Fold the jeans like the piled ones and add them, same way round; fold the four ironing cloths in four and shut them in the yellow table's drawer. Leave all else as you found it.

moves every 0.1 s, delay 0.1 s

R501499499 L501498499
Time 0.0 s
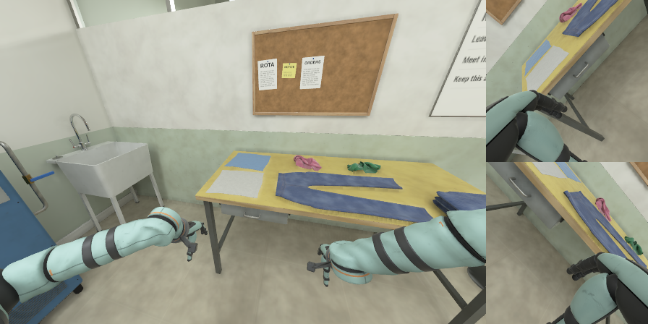C525 R560637334500600500526500597081t513490603i518589604m503590605e588537276 L456618343500600500474500403081t513510603i518411604m503410605e384579286 E515517

E491500
E468502
R500498498 E436504
E404505
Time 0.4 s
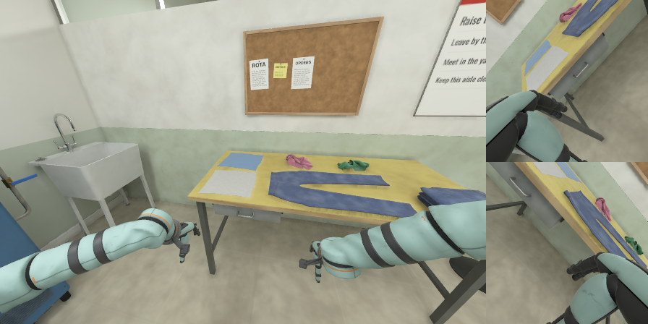C526 R551637338500600500519500598081t513490603i518589604m503590605e584537283 L448618340500600500481500402081t513510603i518411604m503410605e380578277 E511517

E379506
E365507
E365507
E379507
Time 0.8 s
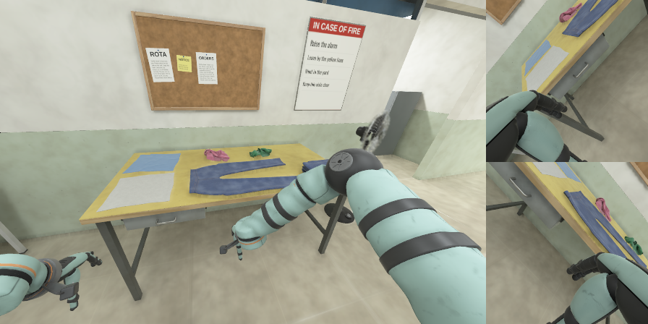C527 R489637349500600500468500595081t513490603i518589604m503590605e545537318 L398618300500600500532500405081t513510603i518411604m503410605e370578212 E481519

E405505
E440503
R501499500
hold
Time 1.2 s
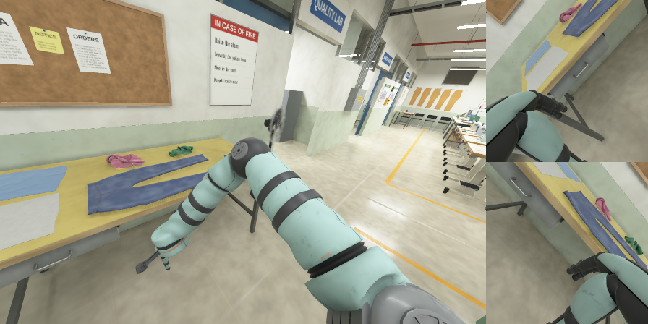C526 R442637336500600500434500575081t513490603i518589604m503590605e506537328 L377618255500600500566500425081t513510603i518411604m503410605e385578163 E458520

hold
hold
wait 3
R502499498499501500500
R503501495496502501500
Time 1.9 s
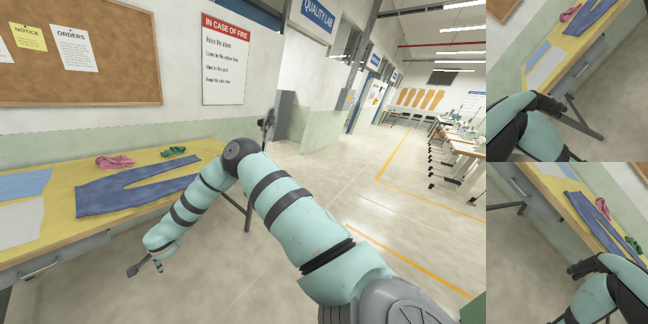C526 R439637335500600500432500574081t513490603i518589604m503590605e503537329 L376618252500600500568500427081t513510603i518411604m503410605e386578161 E457520

R504504489490505502500
R505506482484509502500
R506506475479512503500e509508507
R506505469474515505500e512512509
